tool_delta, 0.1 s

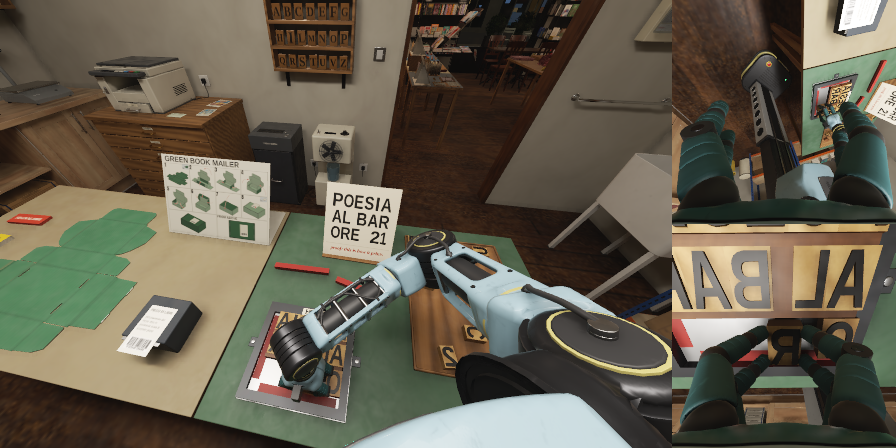R -63 620 118, 1 100 0, 99 -1 -17, 31, tips 18 -23 131, 19 24 131, -19 24 131, -19 -24 131. L -473 305 -89, 36 92 16, 28 -27 92, 112, tips 19 66 131, 19 -66 131, -19 -66 131, -19 66 131. Base. Camera 654, 0 70 72, 100 0 0

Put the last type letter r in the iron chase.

R505500505500500500485t500502499i500496499m500496499r500503499 L500500500 B500500500
